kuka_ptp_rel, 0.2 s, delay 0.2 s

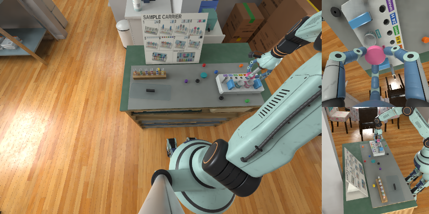R joints 39 31 88 6 55 12, 412 -348 971, -1 0 -100, 59 -81 0, 41, tips 0 -29 146, 25 14 146, -25 14 146. Torso joints 270. Base. Camera 29 207 1493, 36 -2 -93, -4 -100 0

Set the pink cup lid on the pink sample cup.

PTP_REL {A1 0.74, A2 1.47, A3 -0.79, A4 0.15, A5 -0.60, A6 -0.88}
GRIP(26.6)
